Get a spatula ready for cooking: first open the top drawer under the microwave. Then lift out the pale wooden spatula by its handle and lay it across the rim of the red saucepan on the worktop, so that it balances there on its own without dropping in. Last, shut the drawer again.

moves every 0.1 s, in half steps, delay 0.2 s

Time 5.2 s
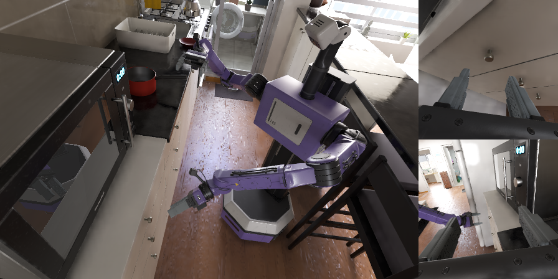C544 R491616469476507403403497524094e550671561 L486693348418541461506574567059e603628356

L462524476500500500491
L442536466
L436536465500498500500
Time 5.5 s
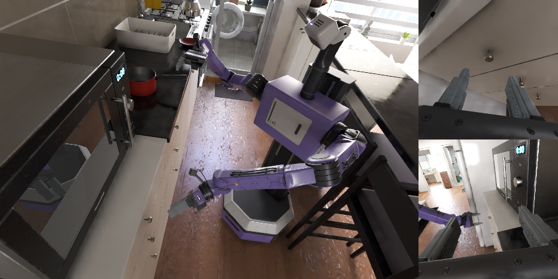C544 R491616469476507403403497524094e550671561 L486693347418541461506574567057e603629357

L439530473
L444520480
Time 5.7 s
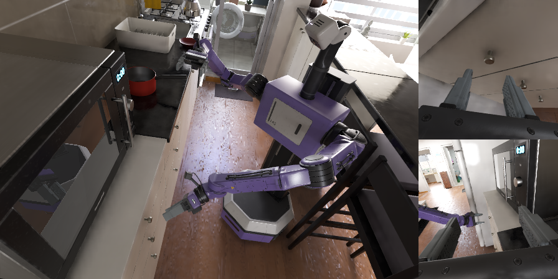C544 R491616469476507403403497524094e550671561 L481696344418542461506574567050e600634359

L451512487
L456508493
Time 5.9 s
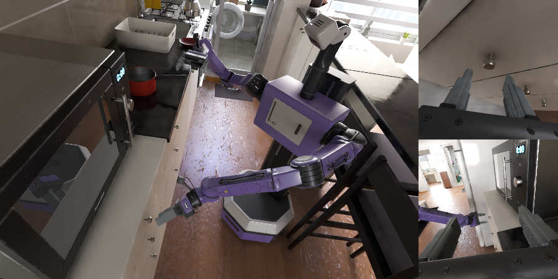C544 R490616469476507403403497524094e550671561 L475699342418542461506574567050e596640364

L471504496
hold
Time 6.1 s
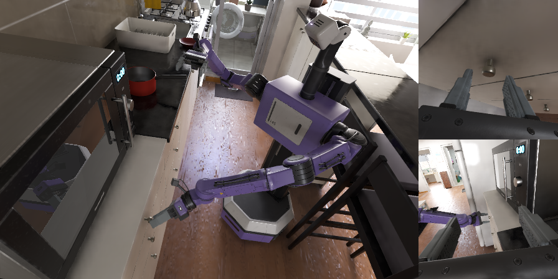C544 R491616469476507403403497524094e550671561 L470701340418542461505574567050e593646369

hold
hold
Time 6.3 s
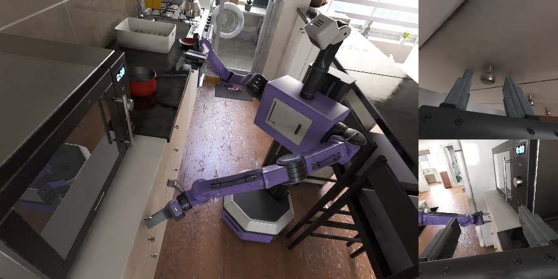C544 R490616469476507403403497524094e550671561 L467701340418542461506574567050e590650374

hold
L500500500500500500460
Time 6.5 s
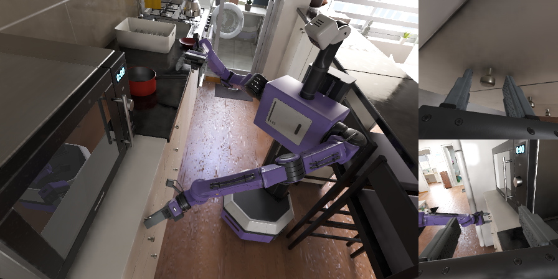C544 R490616469476507403403497524094e550671561 L467701340418542461505574567050e590651375

L500498500500500500460
L500498498500500500465
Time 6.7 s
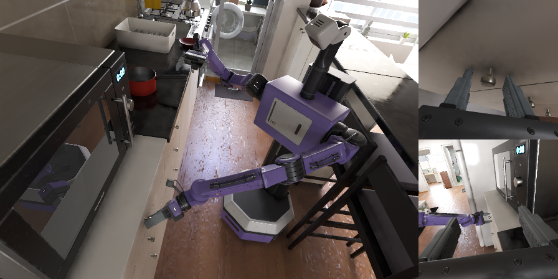C544 R491616469476507403403497524094e550671561 L467701340418541461505574567050e590651375

hold
hold
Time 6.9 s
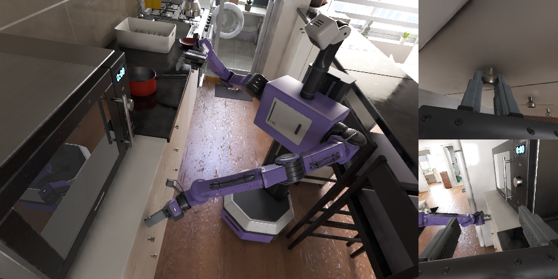C544 R490616469476507403403497524094e550671561 L467701340418541460505574567021e590651375

hold
L504500499
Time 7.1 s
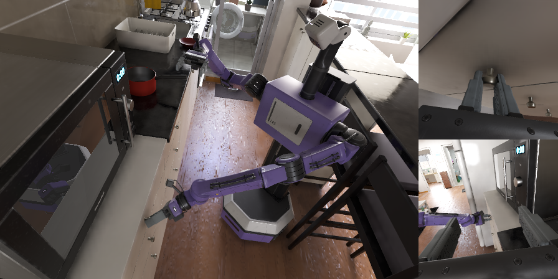C544 R491616469476507403403497524094e550671561 L467701340418541460505574567022e590651375

L516500500
L534500497
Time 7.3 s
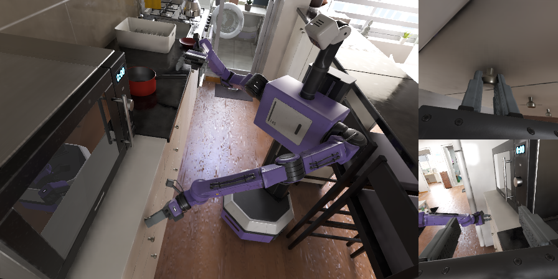C544 R491616469476507403403497524094e550671561 L467701340418541460505574567022e590651375

L562500497
L584500495
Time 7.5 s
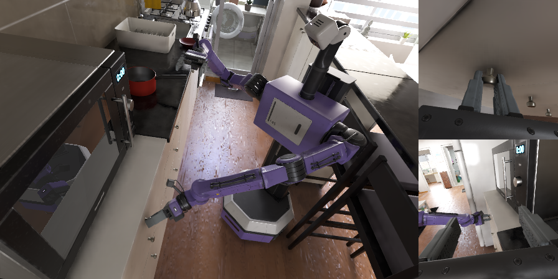C544 R490617469476507403403497524094e550671561 L468701340418541460505574567022e590650374

L602500492
L610500493
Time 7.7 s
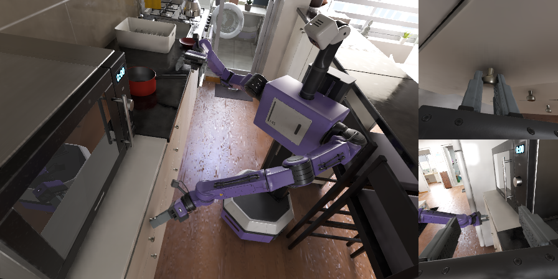C544 R490617469476507403403497524094e550671561 L473701339418540460504575566022e593645367

L614500493499500496500
L614500493
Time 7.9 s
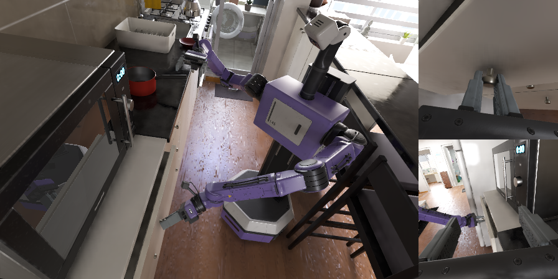C544 R490617469476507403403497524094e550671561 L483701338417540460504575566022e599639359

L612500493500500498500
L613498495
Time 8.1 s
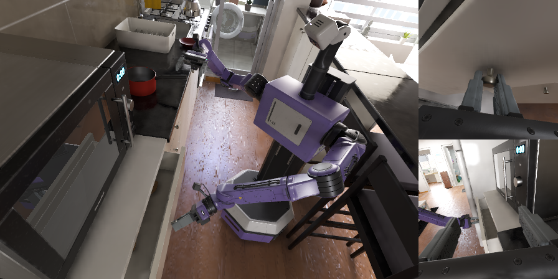C544 R490617469476507403403497524094e550671561 L493701338418540460504575566022e607634352

L613498495500500498500
L614498495
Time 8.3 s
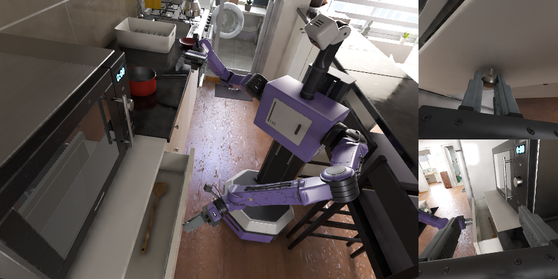C544 R490617469476507403403497524094e550671561 L503701337418540459504575566022e614631347

L614498495
L613498495
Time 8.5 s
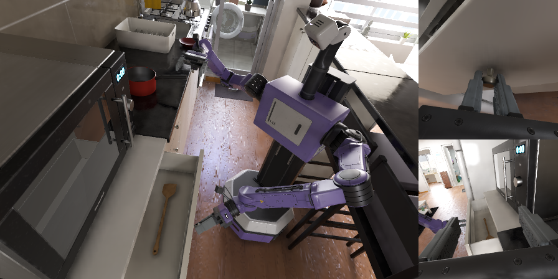C544 R490617469476507403403497524094e550671561 L513701336418539459503575566022e622628342

L605498496500500500500
L595496498
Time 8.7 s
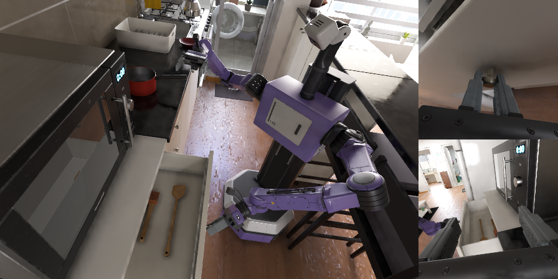C544 R490617469476507403403497524094e550671561 L524701335418539459503575566022e630627339

L575496501
L555496502
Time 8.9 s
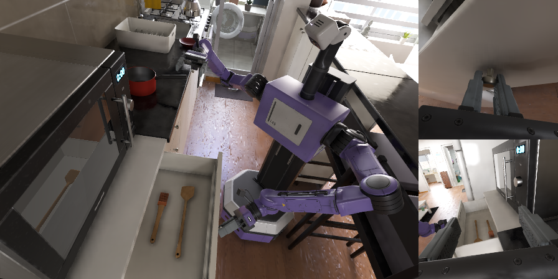C544 R490617469476507403403497524094e550671561 L533701334418539459503575566022e638626336

L531496503
hold
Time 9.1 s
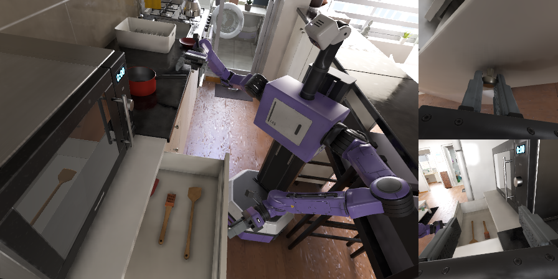C544 R490616469476507403403497524094e550671561 L540701334418539459503575566022e646626335

hold
hold
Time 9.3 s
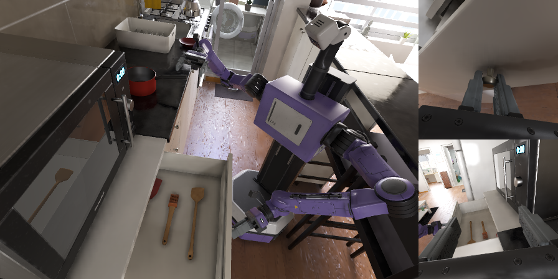C544 R490616469476507403403497524094e550671561 L542701333418540459503575566022e649626335

R505512479504500499500
R509524456508498499495
R513540425516498498500
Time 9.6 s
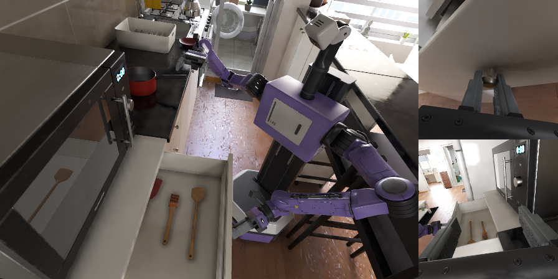C544 R490617469476507403403497524094e550671561 L542701333418540459503575566022e649626335

R516548408518498497496
R518556396522496497500
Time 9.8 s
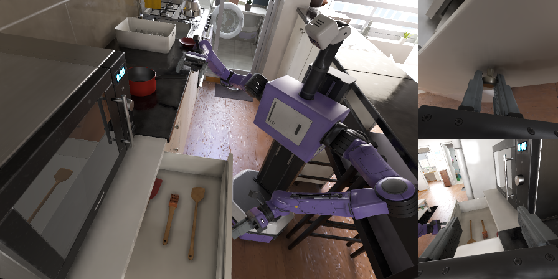C544 R491618465476509403403497523089e549670561 L542701333418540459503575566022e649626335

R520558394522496497497
R518558392522496497500
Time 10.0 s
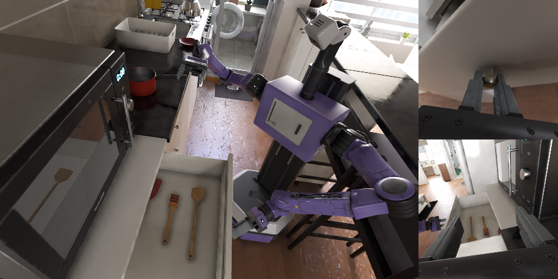C544 R492622457477515404403496522085e546666561 L542701333418540459503575566022e649626335

R520558392522498497496
R520558392522498497500
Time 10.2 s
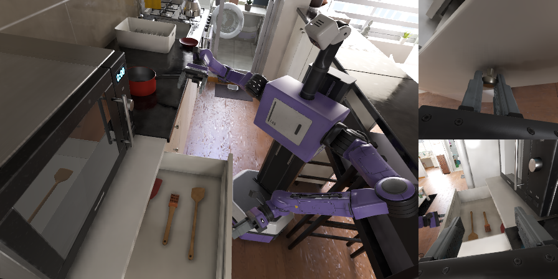C544 R493628448479522405402496521082e542661561 L542701333418540459503575566022e649626335

R520558394522498497497
R520558394519496495500
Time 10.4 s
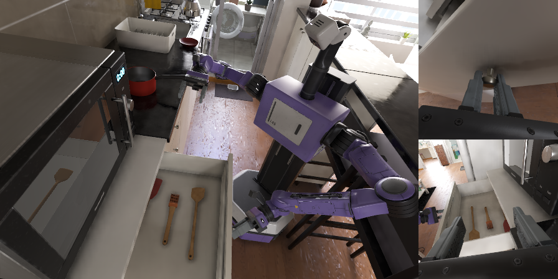C544 R495633438480528406402496519078e536654559 L542701333418540459503575566022e649626335

R520558394519496495497
R518556392522498497500
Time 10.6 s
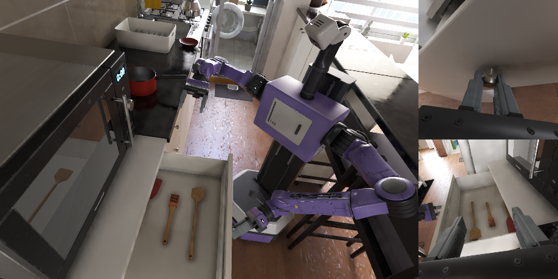C544 R496638428482535408402496518075e529646555 L542701333418540459503575566022e649626335

R518556392522498497496
R518556392522498497500
